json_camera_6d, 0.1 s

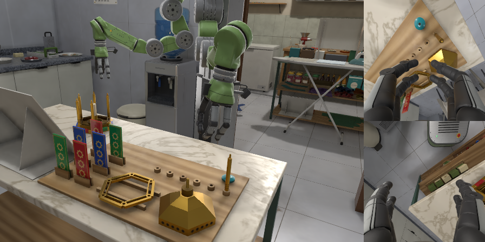R -441 -262 1541, -3 94 35, 43 33 -84, 126, tips 18 -74 147, 18 74 147, -18 74 147, -18 -74 147. L 77 30 774, -21 93 31, 27 36 -89, 24, tips 18 20 147, 18 -20 146, -18 -20 147, -18 20 147. Base. Camera 1315, 3 -94 -35
{"right": {"position": [-0.441, -0.262, 1.541], "rotation": [0.904, -0.124, 0.409, 0.426, 0.332, -0.842], "gripper": 0.126, "thumb": [0.018, -0.074, 0.147], "index": [0.018, 0.074, 0.147], "middle": [-0.018, 0.074, 0.147], "ring": [-0.018, -0.074, 0.147]}, "left": {"position": [0.077, 0.030, 0.774], "rotation": [0.940, 0.097, 0.326, 0.272, 0.363, -0.891], "gripper": 0.024, "thumb": [0.018, 0.020, 0.147], "index": [0.018, -0.020, 0.146], "middle": [-0.018, -0.020, 0.147], "ring": [-0.018, 0.020, 0.147]}, "base": [0.000, 0.000, 0.000]}

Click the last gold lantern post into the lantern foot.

{"right": {"position": [-0.441, -0.262, 1.541], "rotation": [0.904, -0.124, 0.409, 0.426, 0.333, -0.841], "gripper": 0.126, "thumb": [0.018, -0.074, 0.147], "index": [0.018, 0.074, 0.147], "middle": [-0.018, 0.074, 0.147], "ring": [-0.018, -0.074, 0.147]}, "left": {"position": [0.114, 0.049, 0.751], "rotation": [0.939, 0.093, 0.331, 0.281, 0.348, -0.895], "gripper": 0.025, "thumb": [0.018, 0.020, 0.147], "index": [0.018, -0.020, 0.146], "middle": [-0.018, -0.019, 0.147], "ring": [-0.018, 0.019, 0.147]}, "base": [0.000, 0.000, 0.000]}
